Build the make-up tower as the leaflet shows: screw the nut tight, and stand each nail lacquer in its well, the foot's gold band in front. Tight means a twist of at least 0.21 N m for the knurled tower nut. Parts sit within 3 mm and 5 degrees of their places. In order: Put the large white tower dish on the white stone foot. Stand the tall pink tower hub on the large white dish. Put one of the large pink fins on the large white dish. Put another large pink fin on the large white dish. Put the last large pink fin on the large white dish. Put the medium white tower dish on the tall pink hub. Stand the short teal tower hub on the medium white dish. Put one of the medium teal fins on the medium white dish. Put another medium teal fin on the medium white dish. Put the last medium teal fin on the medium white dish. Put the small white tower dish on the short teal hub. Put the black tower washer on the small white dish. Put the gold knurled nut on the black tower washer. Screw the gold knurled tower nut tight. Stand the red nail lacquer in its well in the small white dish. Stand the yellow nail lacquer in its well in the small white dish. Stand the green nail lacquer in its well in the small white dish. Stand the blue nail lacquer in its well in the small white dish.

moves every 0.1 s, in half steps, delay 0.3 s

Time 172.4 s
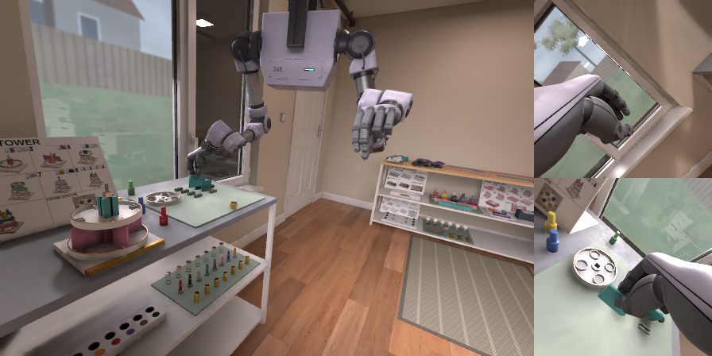C514 R429566498498600501410498544000t515540624i521554625m505552625r488542556l472540551e491513556 L553514383474582449561554557015t515468625i522438625m505438626r489460566l473462559e604516492

R467476398
R467476400
R470476401500498503500
R470476401
R471476402
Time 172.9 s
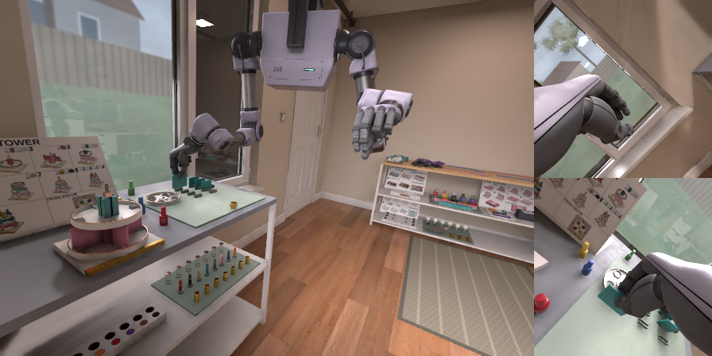C514 R421560472497600501410497543000t515540624i521554625m505552625r488542556l472540551e482519531 L553514383474582449561554557015t515468625i522438625m505438626r489460566l473462559e604516492

R468476402
R468476402
R469476399500498503500
R471476402
R472476404
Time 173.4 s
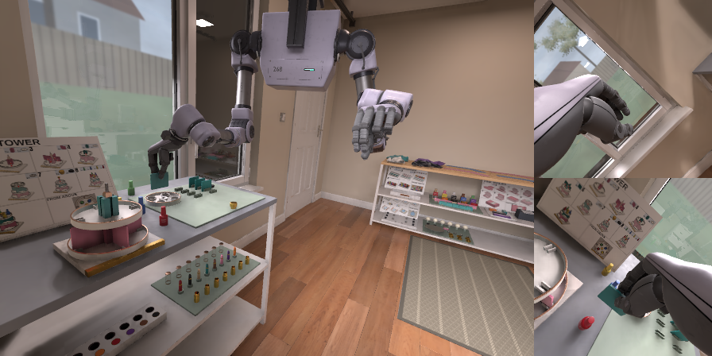C514 R413554447496600501409496542000t515540624i521554625m505552625r488542556l472540551e472516505 L554514383474582449561554557015t515468625i522438625m505438626r489460566l473462559e604516492

R471476410
R477482428498498501500
R484488447
R493494473
hold
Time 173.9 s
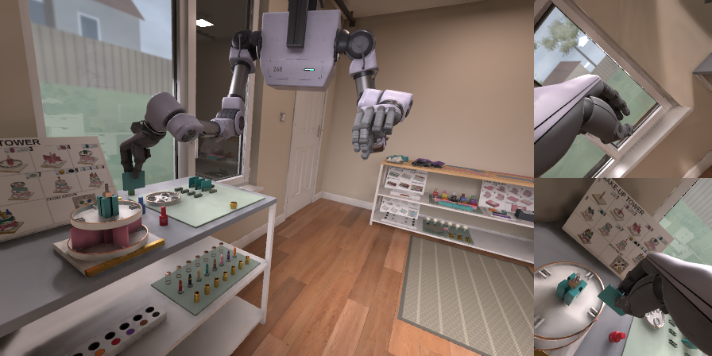C514 R405548422495600501409495542000t515540624i521554625m505552625r488542556l472540551e465506484 L553514383474582449561554557015t515468625i522438625m505438626r489460566l473462559e604516492

Rt503527487r500501500
hold
hold
R501506502503502500500
R505512504504504499500
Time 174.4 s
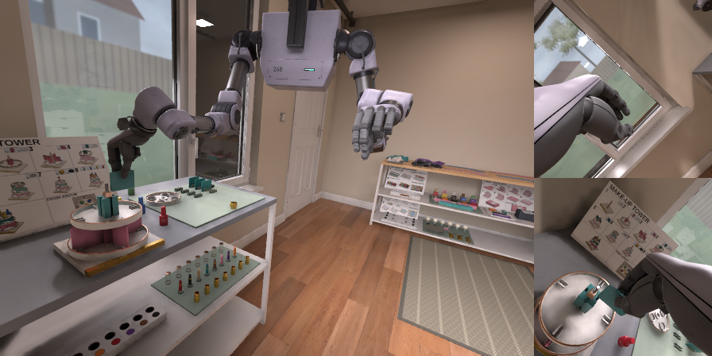C514 R404547417494600501409494541000t515540624i521554625m505552625r488543556l472540551e464504481 L554514383474582449561554557015t515468625i522438625m505438626r489460566l473462559e604516492

R506514501
R503516500
R500518500
R500524500
R500532500
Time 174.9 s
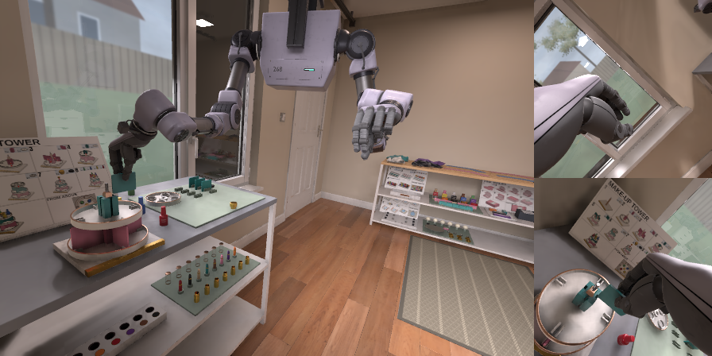C514 R404549417495600503410494542000t515540624i521554625m505552625r488543556l472540551e464503480 L554514383474582449561554557015t515468625i522438625m505438626r489460566l473462559e604516492

R500536500
R499534498
R499526498
R499522498
R500520500
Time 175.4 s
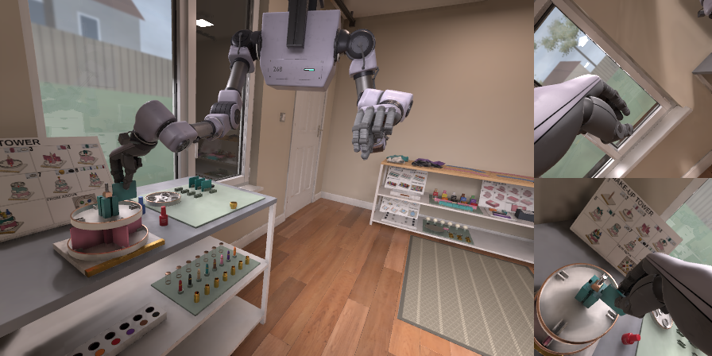C514 R404556418495600503410494542000t515540624i521554625m505552625r488543556l472540551e463503480 L554514383474582449561554557015t515468625i522438625m505438626r489460566l473462559e604516492

R500518500
R498516501
R498510501
R500504500
hold
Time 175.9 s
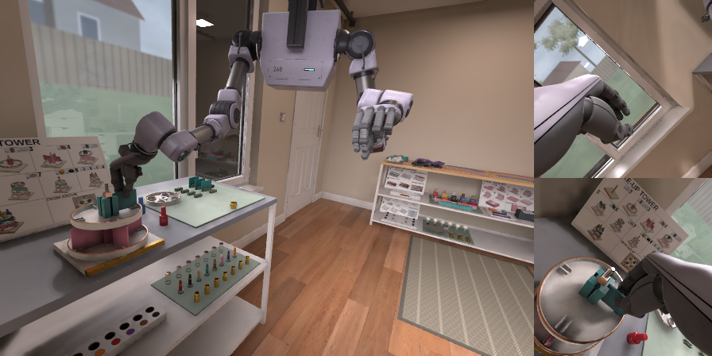C514 R404562417495600503410494542000t515540624i521554625m505552625r488543556l472540551e463503479 L554514383474582449561554557015t515468625i522438625m505438626r489460566l473462559e604516492

hold
Rt502521491i499487495m500489494
Rt501507497i500496498m500496498
Rt500499500i500501500m500501500
hold
Ri500501500m500501500
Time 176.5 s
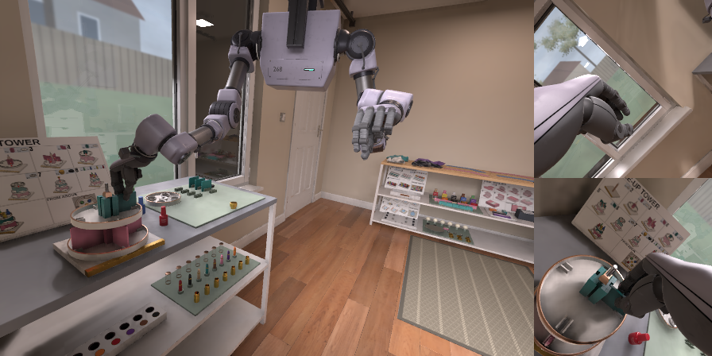C514 R404563417495600503410494542000t515540624i521554625m505552625r488543556l472540551e463503479 L553514383474582449561554557015t515468625i522438625m505438626r489460566l473462559e604516492

Rt500499500i500501500m500501500
Rt500498500i500503500m500503500
Rt500493500i501507500m500509500r500499503l500499502
Rt500492500m500509500r500498506l500499504
Rt500495500m500506500r500497507l500499504
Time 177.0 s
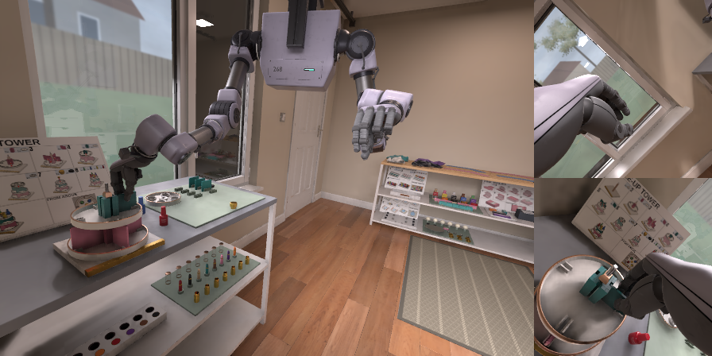C514 R404563417495600503410494542004t515537624i521557625m505555625r488543556l472540551e463503479 L554514383474582449561554557015t515468625i522438625m505438626r489460566l473462559e604516492

Rr500498506l500499505
Rl500499504
Rr500500502l500499503
Rl500500502
Rr500500501l500500501
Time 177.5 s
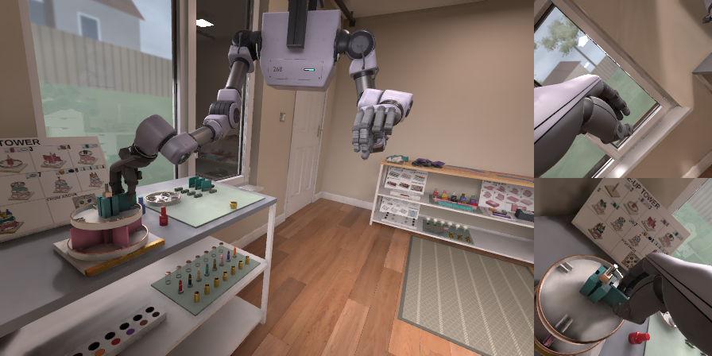C514 R404563417495600503410494542018t515530624i522563626m505563625r489540565l473538558e463503479 L554514383474582449561554557015t515468625i522438625m505438626r489460566l473462559e604516492

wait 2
R500474500
R501450504
R507444530
R514458564
R521484594
